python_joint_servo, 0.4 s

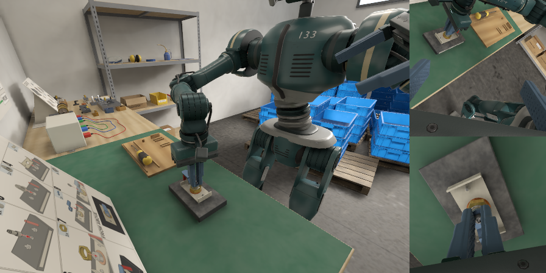R joints 69 10 -78 77 -113 94 -13, 485 -4 67, 0 -3 -100, 98 -22 1, 9. L joints 8 55 40 140 -61 92 13, 284 230 350, 34 -76 -55, -75 -57 34, 110. Torso joints 460. Base. Camera 716 337 388, -56 -72 -42, -78 63 -3
right.servo_j([1.207, 0.168, -1.362, 1.346, -1.966, 1.649, -0.224])
right.gripper.move(0.009)
left.servo_j([0.143, 0.961, 0.697, 2.444, -1.060, 1.603, 0.230])
left.gripper.move(0.110)
torso.move(0.460)
base.move(0.000, 0.000, 0.000)

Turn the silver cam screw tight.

right.servo_j([1.151, 0.161, -1.273, 1.336, -2.044, 1.697, 0.651])
right.gripper.move(0.000)
left.servo_j([0.143, 0.961, 0.698, 2.444, -1.060, 1.604, 0.229])
